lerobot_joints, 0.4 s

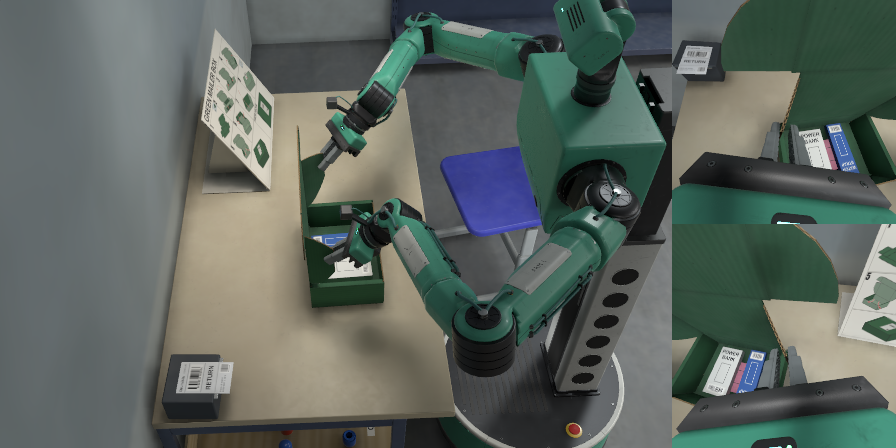R joints 69 50 -73 121 -136 66 -129, 618 -155 205, 66 27 -70, 39 -92 0, 13. L joints 97 47 -107 125 42 -61 79, 602 147 204, 69 -18 -71, -26 -97 0, 14. Torso joints 685. Base. Camera 593 1193 1441, 0 -68 -74, -100 3 -3
{"right_j1.pos": 68.7, "right_j2.pos": 50.5, "right_j3.pos": -73.2, "right_j4.pos": 121.4, "right_j5.pos": -135.6, "right_j6.pos": 65.7, "right_j7.pos": -129.3, "right_grip.pos": 12, "left_j1.pos": 97.0, "left_j2.pos": 47.5, "left_j3.pos": -107.0, "left_j4.pos": 124.6, "left_j5.pos": 41.5, "left_j6.pos": -61.5, "left_j7.pos": 78.7, "left_grip.pos": 13, "t1.pos": 684.7, "forward.pos": 0.0, "left.pos": 0.0, "turn_left.pos": 0.0}

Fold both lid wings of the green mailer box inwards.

{"right_j1.pos": 68.3, "right_j2.pos": 40.9, "right_j3.pos": -74.1, "right_j4.pos": 122.6, "right_j5.pos": -146.4, "right_j6.pos": 84.4, "right_j7.pos": -109.6, "right_grip.pos": 0, "left_j1.pos": 95.1, "left_j2.pos": 36.8, "left_j3.pos": -104.8, "left_j4.pos": 123.2, "left_j5.pos": 40.6, "left_j6.pos": -80.1, "left_j7.pos": 97.6, "left_grip.pos": 0, "t1.pos": 686.2, "forward.pos": 0.0, "left.pos": -0.1, "turn_left.pos": 0.0}
